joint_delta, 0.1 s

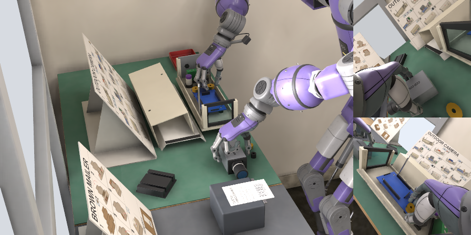R joints 107 57 -106 127 40 -58 70, 453 -140 37, -1 0 -100, 96 28 -1, 29, tips 15 25 124, 23 69 126, 6 69 125, -10 40 66. L joints 115 56 -122 116 34 -52 85, 493 211 -6, 0 2 -100, -100 3 0, 71, tips 15 -4 125, 24 -89 126, 6 -90 125, -10 -40 66. Torso joints 462. Base. Camera 908 1471 959, -17 -83 -53, -97 24 -6

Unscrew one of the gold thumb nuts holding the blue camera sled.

R461417543509464254786501t500499499i500500500m500500500r500500500 L502501500501501500499499t500500500i500500500m500499500r500500500 B500500500
